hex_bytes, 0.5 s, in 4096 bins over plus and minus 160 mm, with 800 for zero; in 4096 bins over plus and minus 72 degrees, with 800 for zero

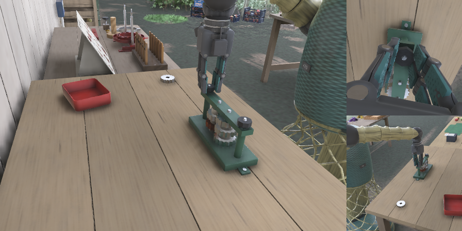R 112 287 675, 0 100 0, 99 0 17, 27. Base. Camera 418, 2 50 86, 100 -4 0

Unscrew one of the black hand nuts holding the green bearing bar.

7FA7F77FE80A7F91C7FBD800800800
